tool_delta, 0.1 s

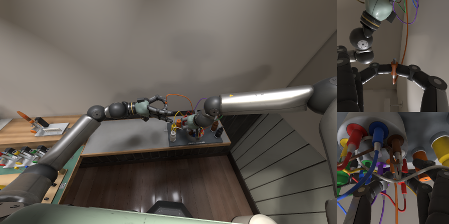R 142 567 445, -5 84 54, -100 0 -10, 2, tips 0 -8 145, 23 44 146, 0 11 147, -23 46 147. L -4 367 406, 99 -4 16, -16 -4 99, 4, tips 0 14 128, 23 -88 141, 0 -8 129, -23 -78 145. Base. Camera 1513, 0 72 69, 100 0 0

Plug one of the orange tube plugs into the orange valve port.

R511499511500502500498t500507498i500500500m500488496r500500500 L500501500500500500496t500485491i500498499m500526477r500499500 B500500500
